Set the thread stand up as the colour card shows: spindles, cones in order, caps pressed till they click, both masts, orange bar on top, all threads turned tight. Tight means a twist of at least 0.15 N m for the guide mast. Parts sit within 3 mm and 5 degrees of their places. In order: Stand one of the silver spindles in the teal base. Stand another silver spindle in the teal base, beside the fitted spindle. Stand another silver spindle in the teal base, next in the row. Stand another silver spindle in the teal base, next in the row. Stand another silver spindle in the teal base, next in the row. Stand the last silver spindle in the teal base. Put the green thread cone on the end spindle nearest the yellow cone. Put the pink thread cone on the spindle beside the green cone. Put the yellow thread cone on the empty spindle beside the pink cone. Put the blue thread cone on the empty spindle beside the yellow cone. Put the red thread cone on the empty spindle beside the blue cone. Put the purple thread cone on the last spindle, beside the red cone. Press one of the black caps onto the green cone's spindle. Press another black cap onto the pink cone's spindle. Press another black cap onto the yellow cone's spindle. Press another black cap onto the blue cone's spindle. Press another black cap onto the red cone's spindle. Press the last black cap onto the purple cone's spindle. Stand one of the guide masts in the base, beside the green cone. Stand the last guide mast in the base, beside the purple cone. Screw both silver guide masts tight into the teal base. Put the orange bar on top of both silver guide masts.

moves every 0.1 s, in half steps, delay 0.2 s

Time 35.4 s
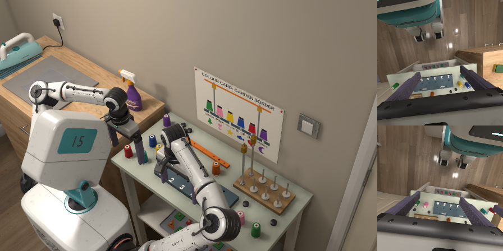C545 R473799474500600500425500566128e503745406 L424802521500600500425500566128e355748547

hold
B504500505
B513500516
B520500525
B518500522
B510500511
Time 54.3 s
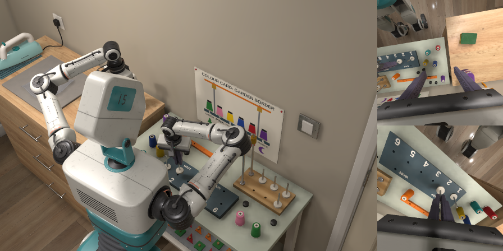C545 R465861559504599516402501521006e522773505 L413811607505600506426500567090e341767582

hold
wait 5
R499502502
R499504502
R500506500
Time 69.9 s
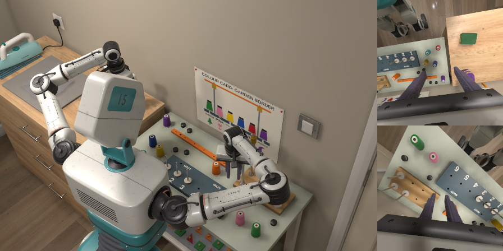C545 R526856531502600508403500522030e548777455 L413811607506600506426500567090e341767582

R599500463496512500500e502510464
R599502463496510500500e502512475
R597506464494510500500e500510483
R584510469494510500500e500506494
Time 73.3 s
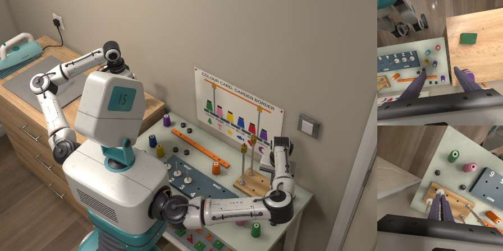C545 R561861517500600500407500537005e549782444 L413811607505600506426500567090e341767582

R400500528e498486532
R400500528e496484542
R402498529e494484545
R402500529
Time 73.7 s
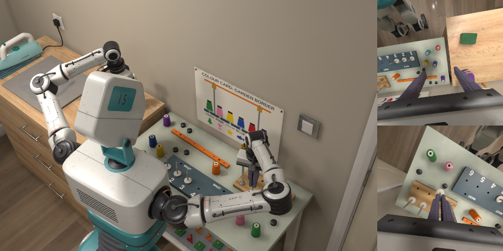C545 R539859524501600500407501537005e549779449 L413811607505600506426500567090e341767582

R402500529
R399500530
R399500530e480486570
R402500529e476486570
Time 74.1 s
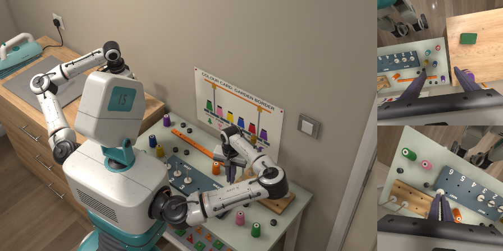C545 R517859530501600500407501537005e547776462 L413811607505600506426500567090e341767582

R404504528e471488572
R407510527
R426516522
R455522514
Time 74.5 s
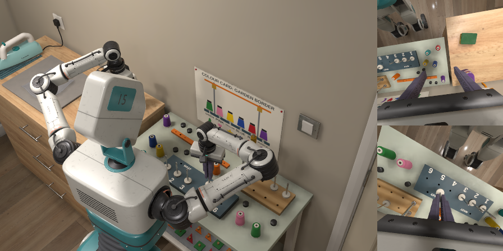C545 R495860537501600500407501537005e541773478 L413811607505600506426500567090e341767582

R480520507
R493510501
hold
hold
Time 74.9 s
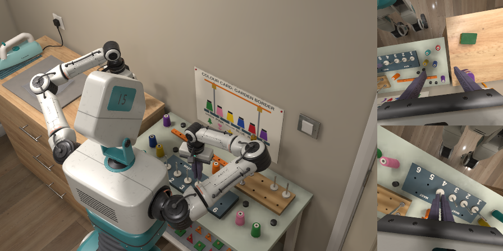C545 R486864539500600500407500537005e536774488 L413811607505600506426500567090e341767582

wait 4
R502502501
R502504501
R500506500
R499506502
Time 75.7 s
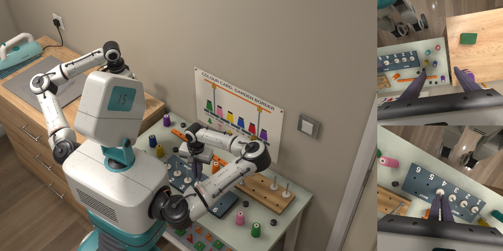C545 R486864540500600500407500537005e536775488 L413811607506600506426500567090e341767582

R499506502
R500506500
R500506500
R500506500
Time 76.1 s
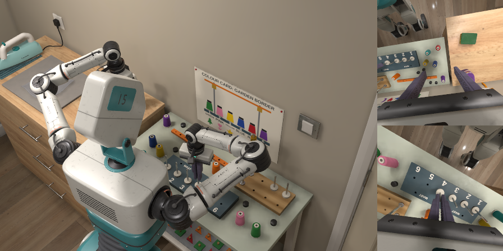C545 R486865540500600500407500537005e536775489 L413811607505600506426500567090e341767582

R500506500
R500508500
R500510500
R500508500
